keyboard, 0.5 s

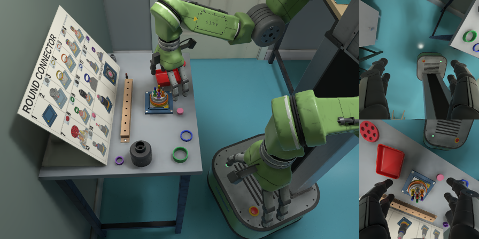R -9 657 622, 0 100 0, 55 0 -83, 113, tips 18 -63 147, 18 66 147, -18 65 147, -18 -66 147. L 185 573 235, 0 100 0, -40 0 92, 126, tips 18 74 147, 18 -74 147, -18 -74 147, -18 74 147. Base. Camera 749, 3 81 58, 100 -4 0

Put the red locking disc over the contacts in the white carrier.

R> d21 f20 w95 q5 x29 thumb 0 9 1 index 0 -17 0 middle 0 -17 0 ring 0 17 0
